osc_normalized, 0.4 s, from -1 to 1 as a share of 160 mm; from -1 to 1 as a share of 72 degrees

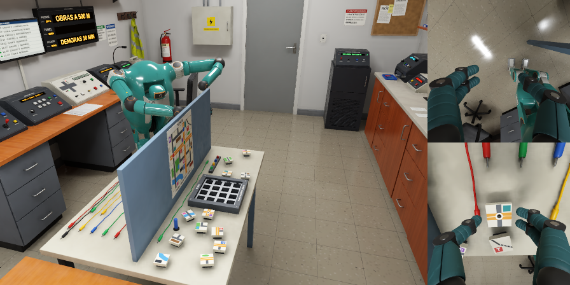R 542 -49 48, -1 -1 -100, -74 -67 1, 60, tips 0 -39 146, 12 38 146, -12 38 146. L 303 288 108, -1 1 -100, 0 -100 -1, 68, tips 0 43 146, 12 -42 147, -12 -42 147. Base. Camera 2119 -856 910, -75 51 -43, 57 82 -1

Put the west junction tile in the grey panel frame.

[-0.005, -0.001, -0.069, 0.000, 0.000, 0.000, 0.27, 0.000, 0.044, 0.000, 0.000, -0.041, 0.000, 0.000, -0.041, 0.000, 0.000, 0.000, 0.000, 0.000, 0.000, 0.000, -0.08, 0.000, 0.000, 0.000, 0.000, 0.000, 0.000, 0.000, 0.000, 0.000, 0.000, 0.000, 0.000]
